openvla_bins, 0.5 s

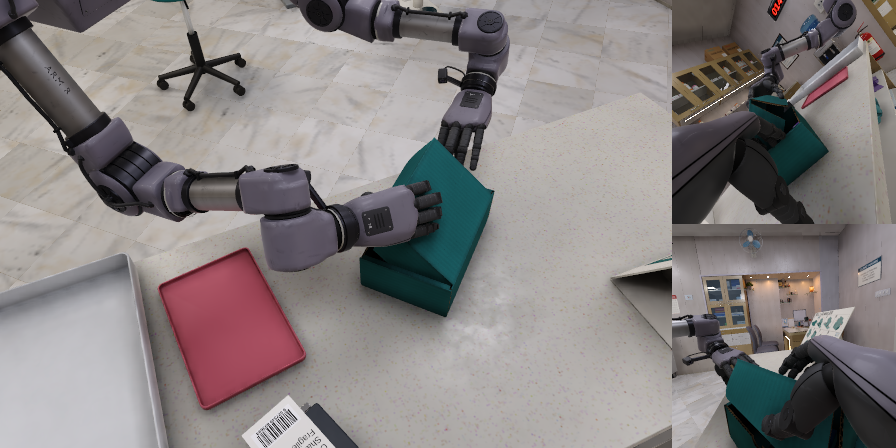R 103 -39 799, 35 -13 93, 90 -21 -37, 59, tips 16 10 125, 24 83 126, 5 86 125, -15 89 122, -37 88 109. L 215 -113 964, -6 92 38, 47 -31 83, 96, tips 15 12 123, 26 -106 124, 5 -106 125, -16 -107 122, -40 -102 103. Base. Camera 1487, -6 -65 -75

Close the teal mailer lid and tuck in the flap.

134 138 134 122 136 122 163 128 122 127 128 130 128 128 128 128 128 127 128 128 126 128 128 128 128 128 128 128 235 128 128 128 128 129 128 128 128 128 128 128 128 128 128 128 128 128 128
